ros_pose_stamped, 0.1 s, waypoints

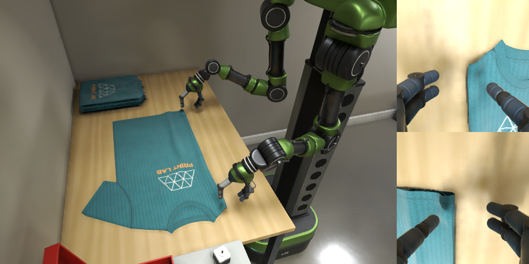R 435 -315 875, 24 0 -97, -97 -10 -23, 63, tips 0 -40 145, 12 40 147, -12 40 146. L 437 299 875, 24 0 -97, 97 -10 23, 63, tips 0 40 146, 12 -40 147, -12 -39 147. Base. Camera 742 881 1716, -22 -74 -64, -96 28 1
right_pose: {position: {x: 0.4346, y: -0.3149, z: 0.8752}, orientation: {x: -0.738, y: 0.665, z: -0.089, w: 0.078}}
right_gripper: {position: 0.0627}
right_thumb: {thumb_x: 0.0000, thumb_y: -0.0402, thumb_z: 0.1453}
right_index: {index_x: 0.0115, index_y: 0.0396, index_z: 0.1469}
right_middle: {middle_x: -0.0115, middle_y: 0.0397, middle_z: 0.1463}
left_pose: {position: {x: 0.4375, y: 0.2991, z: 0.8753}, orientation: {x: 0.735, y: 0.667, z: 0.087, w: 0.080}}
left_gripper: {position: 0.0627}
left_thumb: {thumb_x: 0.0000, thumb_y: 0.0404, thumb_z: 0.1457}
left_index: {index_x: 0.0115, index_y: -0.0395, index_z: 0.1469}
left_middle: {middle_x: -0.0115, middle_y: -0.0393, middle_z: 0.1469}
base: {forward: 0.0000, left: 0.0000, turn_left: 0.000}

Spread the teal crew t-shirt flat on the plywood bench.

right_pose: {position: {x: 0.4411, y: -0.3157, z: 0.9305}, orientation: {x: -0.742, y: 0.669, z: -0.035, w: 0.029}}
right_gripper: {position: 0.0625}
right_thumb: {thumb_x: 0.0000, thumb_y: -0.0402, thumb_z: 0.1448}
right_index: {index_x: 0.0115, index_y: 0.0400, index_z: 0.1469}
right_middle: {middle_x: -0.0115, middle_y: 0.0393, middle_z: 0.1463}
left_pose: {position: {x: 0.4440, y: 0.2992, z: 0.9301}, orientation: {x: 0.740, y: 0.671, z: 0.034, w: 0.033}}
left_gripper: {position: 0.0628}
left_thumb: {thumb_x: 0.0000, thumb_y: 0.0412, thumb_z: 0.1453}
left_index: {index_x: 0.0115, index_y: -0.0392, index_z: 0.1469}
left_middle: {middle_x: -0.0115, middle_y: -0.0394, middle_z: 0.1471}
base: {forward: 0.0000, left: 0.0001, turn_left: 0.000}
